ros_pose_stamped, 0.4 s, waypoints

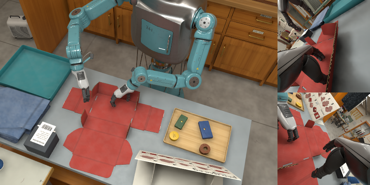R 629 -141 142, 7 -5 -100, 62 78 0, 84, tips 15 -3 124, 21 96 125, 4 96 125. L 506 0 17, 2 0 -100, -84 55 -2, 64, tips 7 -9 123, 21 -88 125, 4 -89 125. Base. Camera 1208 496 1337, -50 -28 -82, -52 85 3
right_pose: {position: {x: 0.6293, y: -0.1408, z: 0.1419}, orientation: {x: 0.329, y: 0.943, z: -0.014, w: 0.043}}
right_gripper: {position: 0.0838}
right_thumb: {thumb_x: 0.0154, thumb_y: -0.0026, thumb_z: 0.1244}
right_index: {index_x: 0.0208, index_y: 0.0961, index_z: 0.1253}
right_middle: {middle_x: 0.0041, middle_y: 0.0963, middle_z: 0.1254}
left_pose: {position: {x: 0.5060, y: -0.0004, z: 0.0169}, orientation: {x: -0.476, y: 0.880, z: -0.006, w: 0.010}}
left_gripper: {position: 0.0642}
left_thumb: {thumb_x: 0.0072, thumb_y: -0.0094, thumb_z: 0.1233}
left_index: {index_x: 0.0209, index_y: -0.0885, index_z: 0.1254}
left_middle: {middle_x: 0.0039, middle_y: -0.0886, middle_z: 0.1251}
base: {forward: 0.0000, left: 0.0000, turn_left: 0.000}

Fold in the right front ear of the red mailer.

right_pose: {position: {x: 0.6305, y: -0.1404, z: 0.1412}, orientation: {x: 0.330, y: 0.943, z: -0.015, w: 0.044}}
right_gripper: {position: 0.0833}
right_thumb: {thumb_x: 0.0155, thumb_y: -0.0032, thumb_z: 0.1242}
right_index: {index_x: 0.0208, index_y: 0.0964, index_z: 0.1256}
right_middle: {middle_x: 0.0042, middle_y: 0.0970, middle_z: 0.1252}
left_pose: {position: {x: 0.4965, y: -0.0155, z: 0.0069}, orientation: {x: -0.478, y: 0.878, z: -0.015, w: 0.009}}
left_gripper: {position: 0.0601}
left_thumb: {thumb_x: 0.0271, thumb_y: -0.0129, thumb_z: 0.1249}
left_index: {index_x: 0.0209, index_y: -0.0891, index_z: 0.1253}
left_middle: {middle_x: 0.0039, middle_y: -0.0889, middle_z: 0.1258}
base: {forward: -0.0001, left: 0.0001, turn_left: 0.000}
